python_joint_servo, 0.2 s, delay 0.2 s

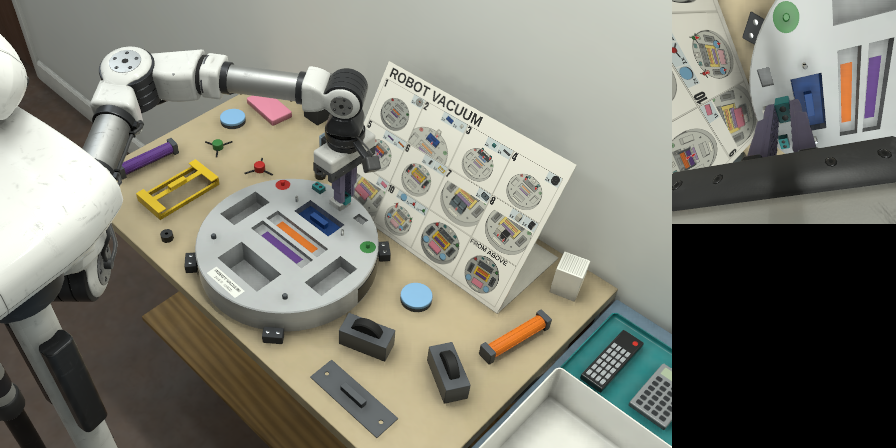R joints -37 100 89 101 80 90 33, 731 -124 925, 0 1 -100, -99 14 0, 15. Torso joints 605. Base. Camera -98 -742 1906, 55 42 -72, 61 -79 0
arm.servo_j([-0.643, 1.738, 1.549, 1.768, 1.401, 1.565, 0.584])
arm.gripper.move(0.015)
torso.move(0.605)
base.move(0.000, 0.000, 0.000)

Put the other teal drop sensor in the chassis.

arm.servo_j([-0.553, 1.697, 1.607, 1.694, 1.454, 1.521, 0.575])
arm.gripper.move(0.007)
